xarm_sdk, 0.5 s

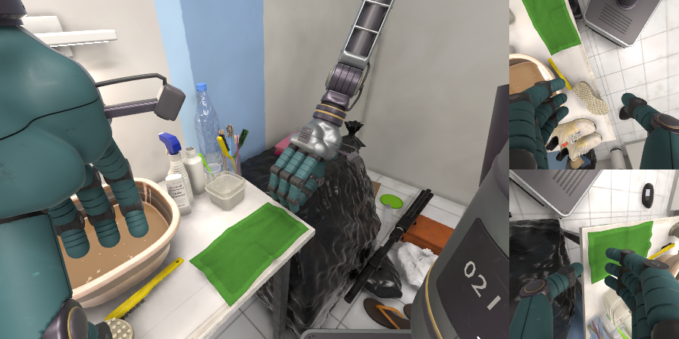R 338 -401 62, 37 34 -87, 65 57 50, 49, tips 0 -40 231, 37 38 235, 0 38 235, -37 38 235. L 601 1 288, 0 0 -100, -45 89 0, 126, tips 0 78 232, 37 -76 235, 0 -76 235, -37 -76 235. Camera 425 146 519, 4 -84 -54, -100 -2 -4
right.set_servo_cartesian([338.0, -401.2, 61.6, 149.9, -0.4, 131.5])
right.set_gripper_position(208)
right.move_thumb(0.0, -39.9, 231.3)
right.move_index(36.8, 37.7, 234.6)
right.move_middle(0.0, 37.7, 234.6)
right.move_ring(-36.8, 37.7, 234.6)
left.set_servo_cartesian([600.6, 0.8, 287.8, -179.9, -0.1, -153.4])
left.set_gripper_position(530)
left.move_thumb(0.0, 78.5, 231.9)
left.move_index(36.8, -76.0, 234.7)
left.move_middle(0.0, -75.7, 234.6)
left.move_ring(-36.8, -75.8, 234.7)

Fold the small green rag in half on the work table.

right.set_servo_cartesian([343.0, -397.1, 33.4, 150.0, -0.5, 130.6])
right.set_gripper_position(209)
right.move_thumb(0.0, -40.3, 231.3)
right.move_index(36.9, 37.5, 235.2)
right.move_middle(0.0, 37.5, 235.2)
right.move_ring(-36.9, 37.5, 235.2)
left.set_servo_cartesian([600.4, 1.3, 287.2, -180.1, 0.1, -153.5])
left.set_gripper_position(534)
left.move_thumb(0.0, 78.9, 231.9)
left.move_index(36.9, -76.4, 234.7)
left.move_middle(0.0, -76.1, 234.7)
left.move_ring(-36.9, -76.0, 234.6)
